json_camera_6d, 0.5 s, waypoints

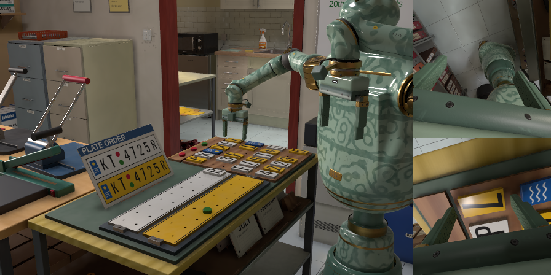R 128 -8 2081, -1 96 27, 84 15 -53, 89. L 304 -23 1037, 1 96 28, -39 -26 89, 110. Base. Camera 629, -1 -96 -28
{"right": {"position": [0.128, -0.008, 2.081], "rotation": [0.548, -0.224, 0.806, 0.836, 0.155, -0.526], "gripper": 0.089}, "left": {"position": [0.304, -0.023, 1.037], "rotation": [-0.922, 0.118, -0.369, -0.388, -0.257, 0.885], "gripper": 0.110}, "base": [0.000, 0.000, 0.000]}

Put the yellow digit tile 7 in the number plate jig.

{"right": {"position": [0.125, 0.005, 2.081], "rotation": [0.548, -0.224, 0.806, 0.837, 0.155, -0.525], "gripper": 0.090}, "left": {"position": [0.304, -0.023, 1.037], "rotation": [-0.922, 0.118, -0.369, -0.388, -0.257, 0.885], "gripper": 0.110}, "base": [0.000, 0.000, 0.000]}
